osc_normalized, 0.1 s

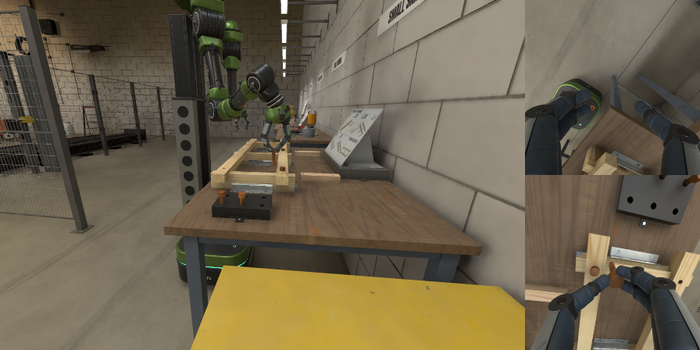R 409 -535 173, -7 -3 -100, -96 -28 7, 9, tips 0 -12 144, 12 13 146, -12 16 147. L 68 612 148, 0 0 -100, 87 50 0, 60, tips 0 39 146, 12 -38 146, -12 -38 147. Base. Camera 440 -1326 306, -9 95 -29, 99 10 1

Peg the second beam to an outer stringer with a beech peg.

[-0.005, 0.202, 0.001, 0.002, -0.001, 0.112, 1.00, 0.000, 0.000, 0.000, 0.000, 0.000, 0.000, 0.000, 0.000, 0.000, 0.000, 0.000, 0.000, 0.000, 0.000, 0.000, 0.04, 0.000, 0.000, 0.000, 0.000, 0.000, 0.000, 0.000, 0.000, 0.000, 0.000, 0.000, 0.000]
